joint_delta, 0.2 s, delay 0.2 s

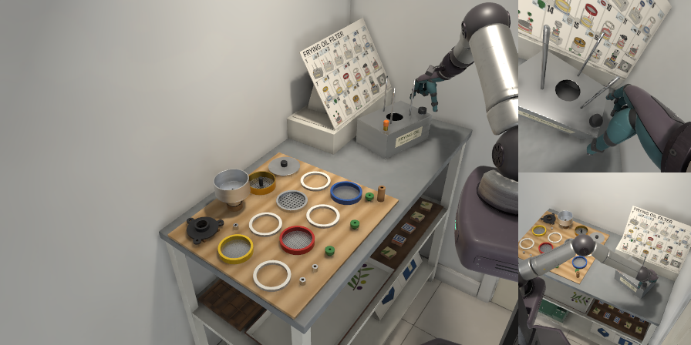R joints 68 64 -15 61 60 39 -75, 319 -641 1011, 2 1 -100, 79 -62 1, 69, tips 15 -12 123, 16 102 125, 6 43 76, -10 40 66, -21 40 59. Torso joints 835. Base. Camera 198 854 1769, 39 -71 -59, -90 -42 -8

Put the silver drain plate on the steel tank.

R496483493505492510512488t500512501i499488500m500500499r500500500l499500499 B500500500
